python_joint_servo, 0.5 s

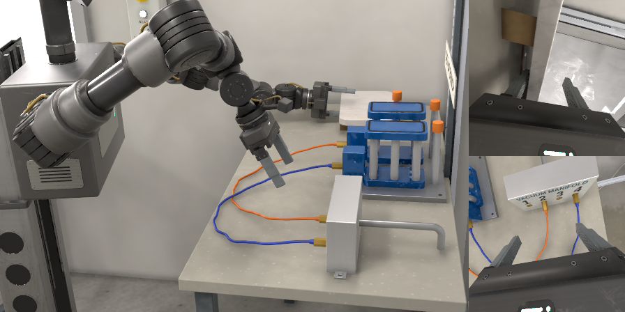R joints 127 18 -117 119 -70 -2 18, 541 -169 167, 44 -9 -89, -21 -98 0, 110. L joints 66 53 -95 53 23 8 2, 789 535 66, 98 -17 -9, 9 -2 100, 67. Torso joints 641. Base. Camera 493 -1485 771, -4 92 -40, 100 2 -6
right.servo_j([2.213, 0.321, -2.047, 2.077, -1.214, -0.031, 0.322])
right.gripper.move(0.110)
left.servo_j([1.151, 0.917, -1.655, 0.924, 0.400, 0.145, 0.028])
left.gripper.move(0.067)
torso.move(0.641)
base.move(0.000, 0.000, 0.000)

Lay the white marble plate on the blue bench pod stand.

right.servo_j([2.213, 0.322, -2.047, 2.076, -1.214, -0.031, 0.321])
left.servo_j([1.153, 0.818, -1.629, 0.755, 0.377, 0.210, 0.043])
